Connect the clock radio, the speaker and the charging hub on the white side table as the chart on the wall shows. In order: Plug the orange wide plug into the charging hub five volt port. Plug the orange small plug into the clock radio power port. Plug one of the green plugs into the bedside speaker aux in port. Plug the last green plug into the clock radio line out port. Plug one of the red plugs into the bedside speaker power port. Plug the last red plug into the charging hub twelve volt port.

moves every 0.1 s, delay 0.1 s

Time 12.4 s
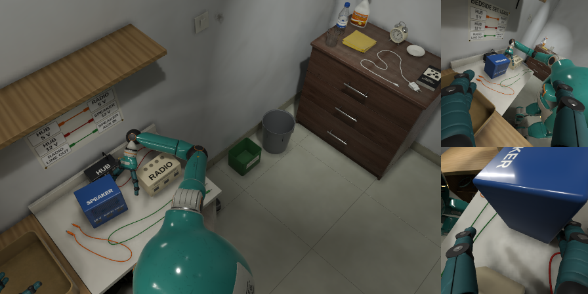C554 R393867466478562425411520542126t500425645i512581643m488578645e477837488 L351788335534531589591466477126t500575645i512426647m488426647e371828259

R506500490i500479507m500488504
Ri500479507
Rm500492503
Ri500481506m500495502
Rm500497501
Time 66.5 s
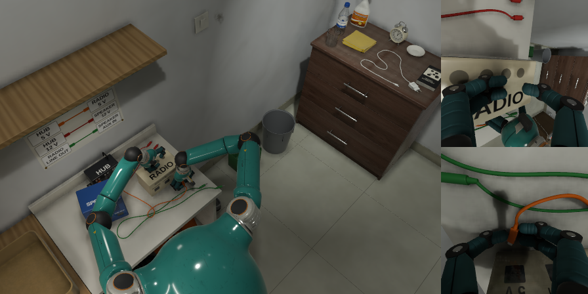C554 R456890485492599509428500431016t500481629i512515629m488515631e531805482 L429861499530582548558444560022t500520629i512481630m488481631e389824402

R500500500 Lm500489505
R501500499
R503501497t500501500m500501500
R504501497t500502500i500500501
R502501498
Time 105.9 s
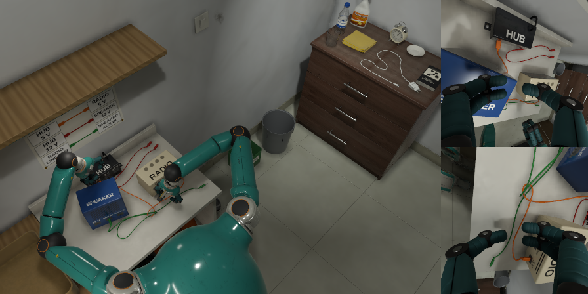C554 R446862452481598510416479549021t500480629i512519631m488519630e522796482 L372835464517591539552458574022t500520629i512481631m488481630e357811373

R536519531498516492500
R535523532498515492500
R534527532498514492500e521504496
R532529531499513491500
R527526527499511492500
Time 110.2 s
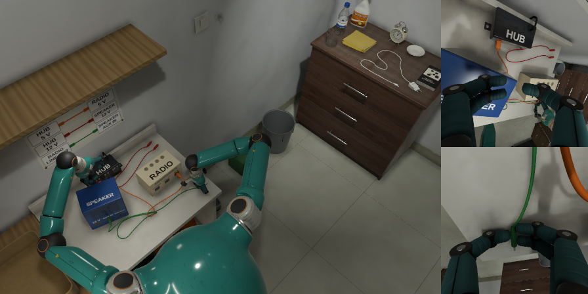C554 R478890480509599507443499582007t500486629i512510630m488510631e542804480 L372835464517591539552458574022t500520629i512481631m488481630e357810373

Ri500496501
Ri500496501
Ri500496501
Ri500496501
Ri500496501
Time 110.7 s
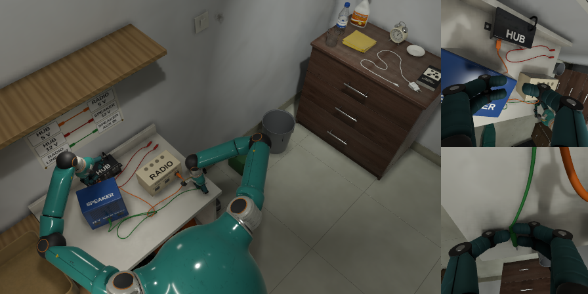C554 R478890480509599507444499583006t500485629i512505630m488511630e542804480 L372835464517591539552458574022t500520629i512481631m488481630e357810373

Ri500496501
Rt500504499i500499500m500498500
Rt500510495i500495497m500493497
Rt500515491i500491494m500489494
Rt500516490i500489493m500488493
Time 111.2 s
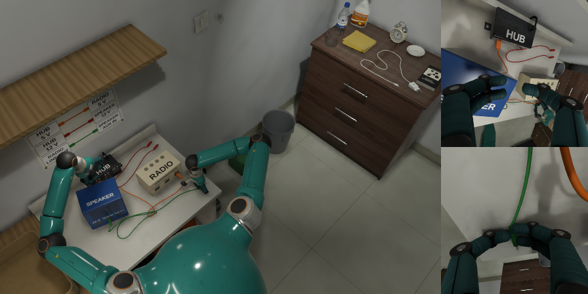C554 R478890480509599507444499583003t500487629i512504630m488510631e543804480 L372835464517591539552458574022t500520629i512481631m488481630e357810373

R501501499m500488493
R501497499t500514491
R501492500t500514491i500488493
R500487501t500513492i500489494m500489494
R499486500t500510494i500491495m500491495
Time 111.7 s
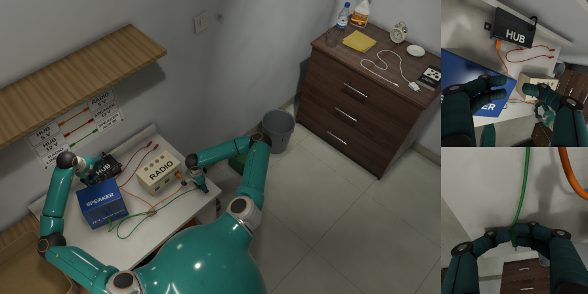C554 R479888480510599507443500582002t500488629i512505630m488509630e543804480 L372835464517591539552458574022t500520629i512481631m488481630e357810373

R500486500t500511494
R500486500i500490495
R500486500
R500489500e500490500
Re500495500
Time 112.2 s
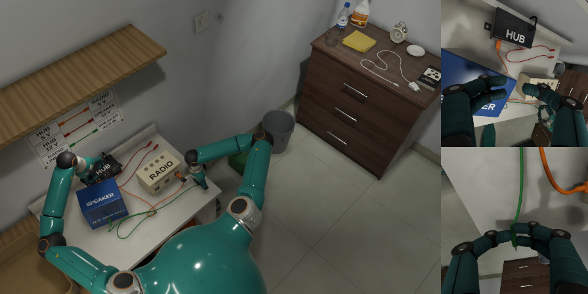C554 R478880480510599507443500582002t500488629i512505631m488509631e544800479 L372834464517591539552458574022t500520629i512481631m488481630e357810373

hold
R500499500
hold
hold
hold
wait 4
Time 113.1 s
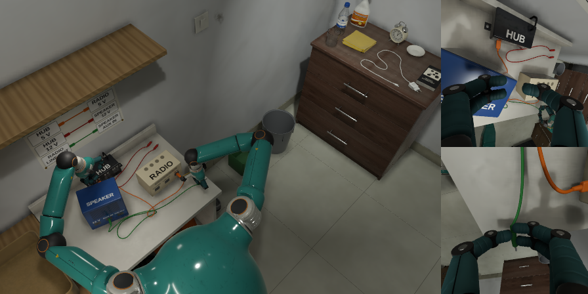C554 R479880480510599507443500582002t500488629i512505631m488509631e544799479 L372835464517591539552458574022t500520629i512481631m488481630e357810373

R498499500500497500500 L502501501499497498500
R496497499500493501500 L506502503499493495500
R494495497500487501500 L510504505498488491500
R492493496500481501500 L514505506497483488500
R488491495500474502500 L519507509495477484500
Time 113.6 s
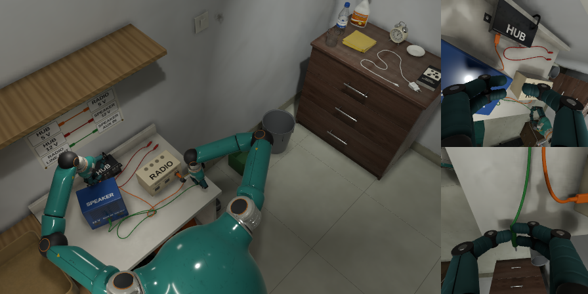C554 R477878480508599508435499576002t500488629i512505631m488509631e544798480 L374835465520590539541456580022t500520629i512481631m488481630e358811374

R486489493500469502500 L522508510493473480500
R485487492501466501500e494493501 L523509510492470478500
R483487493502465501500t500512493i500489494m500490495e492492501 L523508510491470478500
R483487493503464501500 L521507510489470477500
R483488493503465501500t500513492i500488493m500489494 L519507509488470477500e508514508
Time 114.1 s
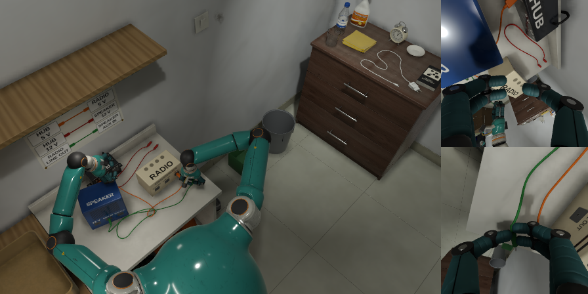C554 R468872476499599513402496522002t500488630i512505631m488509631e541796480 L387840471533585541476466591022t500520629i512481631m488481630e361817378

R482490493504466500500t500515490i500487492m500487492 L519508508488471477500
R479493494505467498500m500488492 L518507508487472477500
R475498497505469495500t500512493i500489494m500490494e472497504 L516505508486472477500
R474506499504472492500 L516507508485472476500
R474514501503477490500 L516506508484473476500
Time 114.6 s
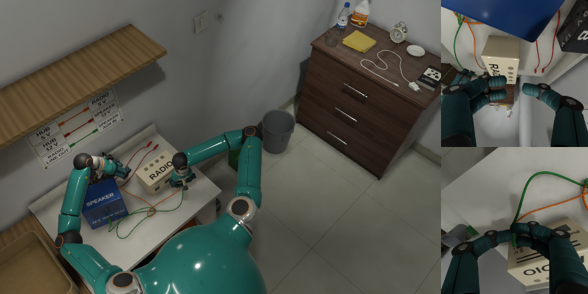C554 R457868473494598518408502461002t500488630i512504631m488509631e533795481 L397843476545578542425508566022t500520629i512481631m488481630e365823382

R476521501502483488500t500513492i500489493 L517507508483474476500
R481522502501489489500t500512492 L518506508482475477500
R487520502500494490500t500514491i500488492m500489493 L519507508481475477500
R493517502499497492500t500513492i500489493m500490494 L521508509481475476500
R496512501499499495500t500512492 L522508510480476476500
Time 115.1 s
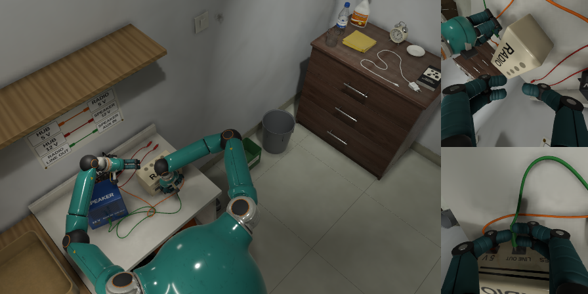C554 R447879474509598520422519440002t500488630i512504632m488509631e512801482 L407847481557569544419558514022t500520629i512481631m488481630e370829385

R499506501 L523508511480478477500
R500502501 L523508511480480478500
L521508509482483481500
L517506507486487485500
L512504505490491489500e509509504
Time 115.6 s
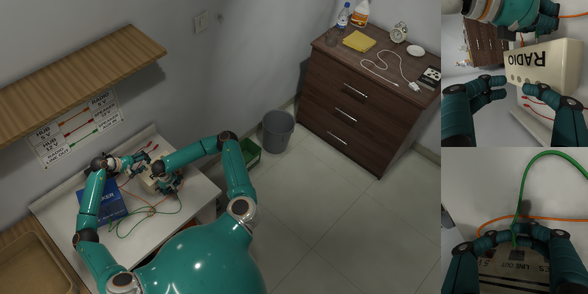C554 R446881474512597519423521440002t500488630i512504632m488509631e509803481 L419851486567560544452580464022t500520629i512481631m488481630e376834388

L507503503493494493500
R500500500500500499500 L503501502497497497500
hold
L500500500500500500500
hold
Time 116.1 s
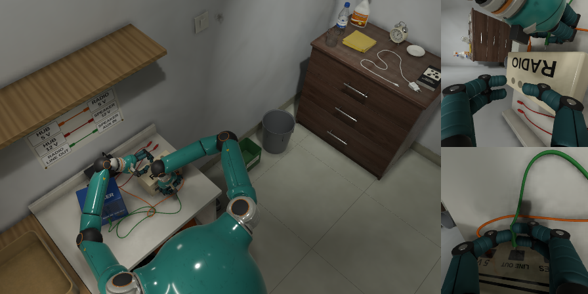C554 R446881474513597519423522440002t500488630i512504632m488509631e508803481 L421852488568558545462581455022t500520629i512481631m488481630e379837390

hold
R500499500499499500500 L500502499
R500499501499497499500 L500504499
R501499502498496498500 L499508499
R501500501498496498500 L500511499
R500500501499497499500 L500512498
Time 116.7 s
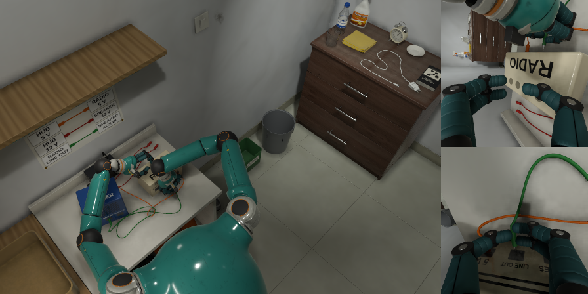C554 R447881475514597517426522436002t500488630i512504631m488509631e508803481 L421854487568558545462580454022t500520629i512481631m488481630e379838389

L500511498
L500508499
L500506499
hold
hold
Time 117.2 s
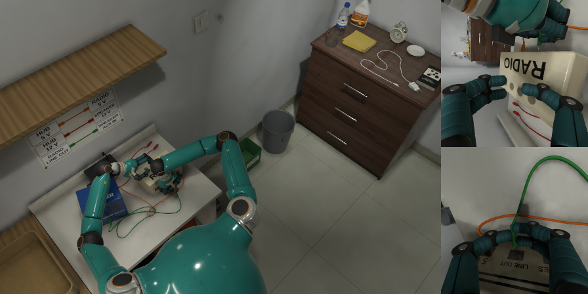C554 R446881475514597517427522435002t500488630i512504631m488509631e508803481 L421858486568558545462581455021t500519629i512481631m488481630e379840388

Lt500502501
hold
Lt500503502
Lt500504502
hold
Lt500504502
Lt500504502
L500505500
R500499501 L500507500t500504501
R499499502 L500509500t500505501
R497500504 L500511500t500505502
R495501505
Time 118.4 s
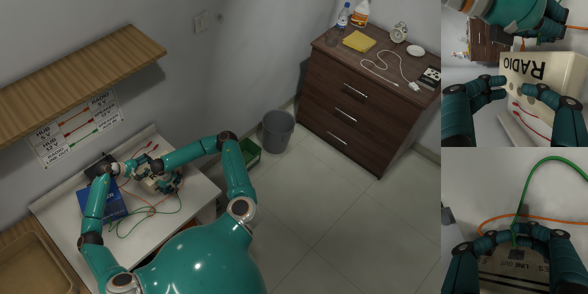C554 R446881475514597517427522435002t500488630i512504631m488509631e508803481 L421858486568558545462580455020t500518628i512481631m488481630e379840388

R494500506 Lt500507503
R495500506 Lt500509503
R496500505 Lt500509504
R497500503 Lt500510504
Rt500514491i500488492m500489493 Lt500510504
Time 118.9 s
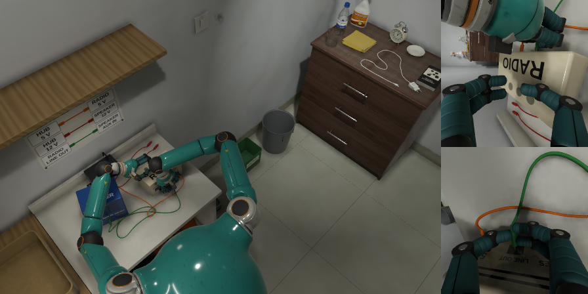C554 R444881477514597517428522435002t500488630i512504631m488509631e507803481 L421858486568558545461580454019t500517628i512481631m488481630e379840388

Rt500515490i500487492m500488492 Lt500511504
Rt500516489i500486491m500487492
Lt500512505
hold
R497500503 Lt500512505
R496500504
R494499506 Lt500512504
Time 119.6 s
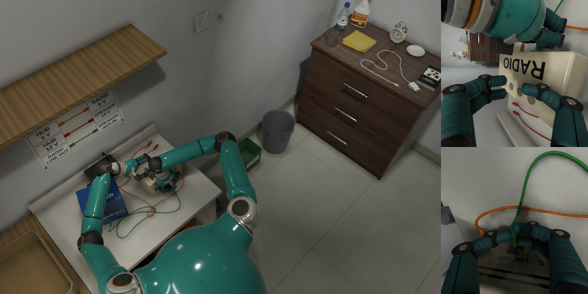C554 R444881477514597517428522435002t500488630i512504631m488509631e506803481 L421858487568558545461580455021t500519629i512481631m488481630e379840388

R493500507
R492499508 Lt500512504
R492499510 Lt500512504
R491499510
R493499508
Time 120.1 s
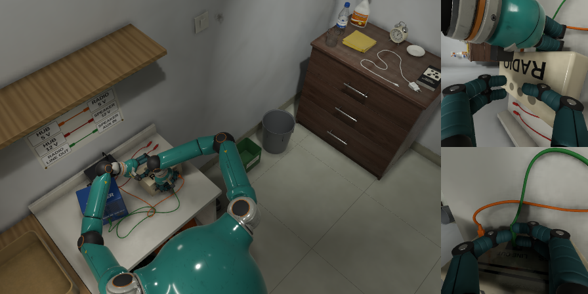C554 R442881479515597517428522435002t500488630i512504632m488508632e505804480 L422858487568558545461580455022t500520630i512481631m488481630e379840388

R493499508
hold
Lt500512503
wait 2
R495499506
R496499504e499495500
R498499502
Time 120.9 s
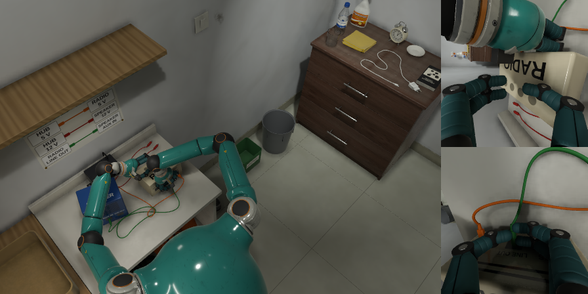C554 R442881479515597517428522435002t500488630i512504632m488508631e505804480 L422858487568558545461580455022t500520629i512481631m488481630e379840388

R500499500
R501499499
R502499498
hold
R502500498
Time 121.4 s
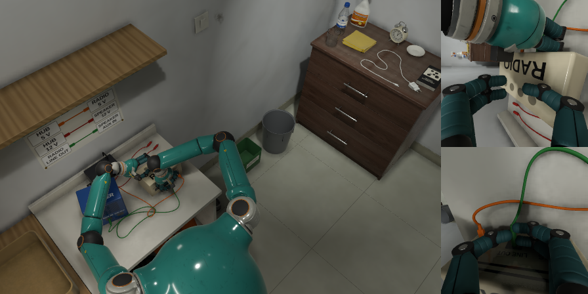C554 R442881479514597518427522435002t500488630i512505632m488508632e505803481 L422858487568558545461580455022t500520629i512481631m488481630e379840388

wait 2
Rt500515490i500488492m500488492 L499509499
Rt500507494i500497495m500496495 L499506499
Rt500497498i500509498m500506498 L498500498
Rt500493500i500510499m500509499 L496492497
R502498497t500492501i500513500m500509500 L493482495
R500496498t500495501i500508501m500506501 L492475495t500502501
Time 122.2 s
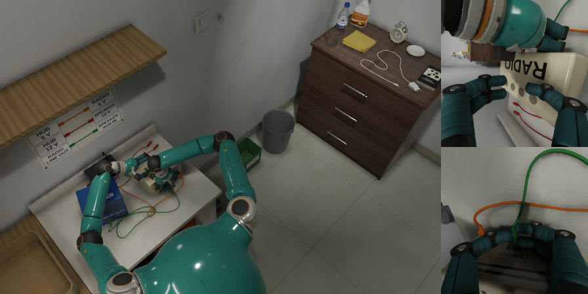C554 R443881479514597517427522435008t500486629i512510630m488512630e506803481 L421856486568559544461580454030t500528632i512481631m488481630e378839388

R500493498m500502500 L494478496t500492498
R500490497i500501500 L495485497t500490497
R500484495 L498492498t500491497
R500480493 L499497499
R501482493
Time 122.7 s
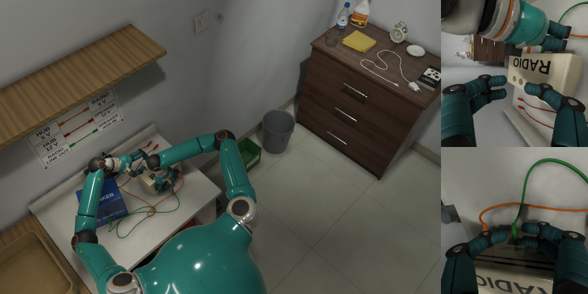C554 R443876477514597517427522435020t500481629i512518631m488518631e506800481 L418847484568558545462580454025t500522630i512481631m488481630e375835387

R501488495
R501494498
hold
hold
hold
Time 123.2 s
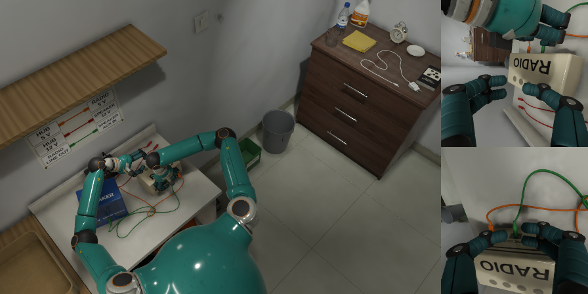C554 R443870475514597517427522435020t500481630i512518630m488518631e507797481 L418847484568558545462581454023t500520629i512481631m488481630e375835387

R501498499t500498500i500502500m500502500 L500499500503503503500
R503494499 L501498499507506506500
R506489500501501501500 L501496499512511511500
R510486502502503504500 L501494498517516516500
R516484507504507509500 L501492497522522522500
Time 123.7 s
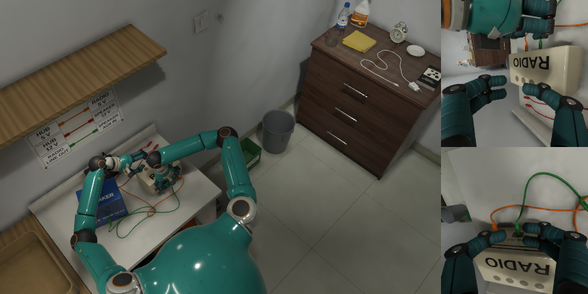C554 R445866475513597518426522436023t500479629i512520631m488519631e508796481 L418845484567560544447580471023t500520629i512481631m488481630e375834388

R521484512505511513500 L502491497525527526500
R526487519506516517500e554488499 L502490497527531528500
R530490524506520520500 L502491497527533528500
R532492528505524520500 L502491498527535528500
R532494530503527519500 L502492498526536528500
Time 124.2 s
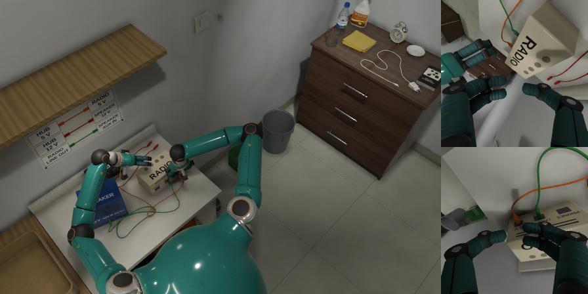C554 R458859485491596528408502461024t500479629i512520631m488520631e533790481 L419840482558571541419542541023t500520629i512481631m488481630e374827390

R531494532501530517500 L501492498525537528500
R531494532499532514500 L501492497523538528500e503487507
R531493533498532511500 L502492497522539527500
R531493533496532510500 L502492498521540526500
R532493534494531508500 L501491498520541526500
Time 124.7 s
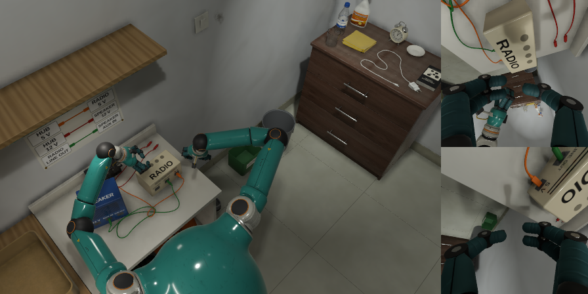C554 R474855502484592536404476517024t500479629i512520631m488520631e556789474 L419836481546581537465478591023t500520629i512481631m488481630e375819393

R532494533493529507500 L502491497518541526500
R528494530494524505500 L502490497517541525500
R523495525495519503500 L502490498515540523500
R516497517496513501500 L501492498512535520500
R510498511497508500500e499497500 L501493498509529516500
